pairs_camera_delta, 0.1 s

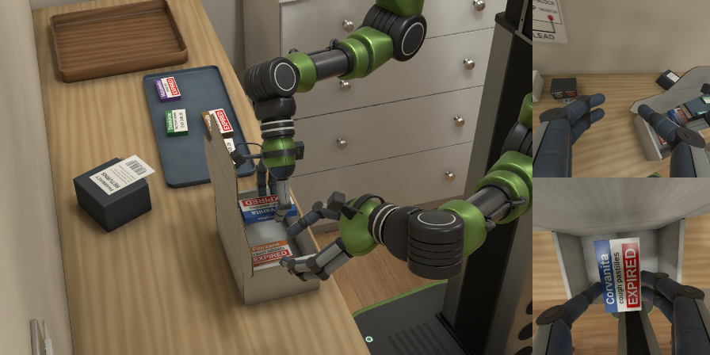R 14 48 1469, -6 78 62, -28 -61 74, 47, tips 0 -32 145, 12 32 146, -12 32 146. L 43 105 1190, -83 32 46, 7 -76 65, 45, tips 0 32 145, 12 -30 147, -12 -30 147. Base. Camera 1114, -2 -77 -64

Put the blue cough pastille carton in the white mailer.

R: position x=+1 y=+39 z=+33 grip=-15 thumb thumb_x=+0 thumb_y=+10 thumb_z=-2 index index_x=+0 index_y=-8 index_z=-2 middle middle_x=+0 middle_y=-9 middle_z=-2 | L: position x=+0 y=+0 z=+0 grip=+1 thumb thumb_x=+0 thumb_y=+0 thumb_z=+0 index index_x=+0 index_y=+0 index_z=+0 middle middle_x=+0 middle_y=+0 middle_z=+0 | base forward=+0 left=+0 turn_left=+0.0
